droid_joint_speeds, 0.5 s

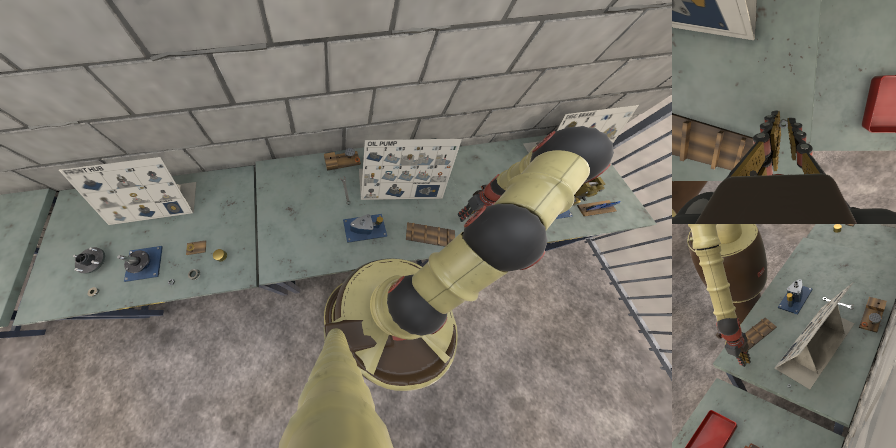R joints 53 40 36 77 0 27 -57, 394 -483 49, 0 0 -100, 7 -100 0, 11. Torso joints 410. Base. Camera 35 175 1027, 37 -4 -93, -12 -99 0

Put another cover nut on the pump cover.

[-0.24, -0.54, 0.14, 0.53, -0.01, -0.13, -0.89, 0.95, 0.000, 0.000, 0.000, 0.000]
